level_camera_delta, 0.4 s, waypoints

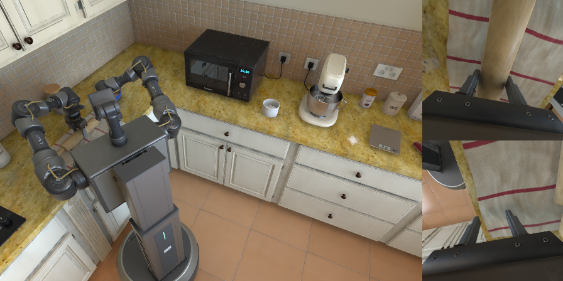R -553 1137 1194, 1 100 0, -92 1 40, 56. L -741 1127 1129, -9 100 4, 91 9 -41, 55. Base. Camera 1398, 1 72 69, 100 -2 0

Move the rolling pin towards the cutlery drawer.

R500500500 L522523494499499497490 B500500500
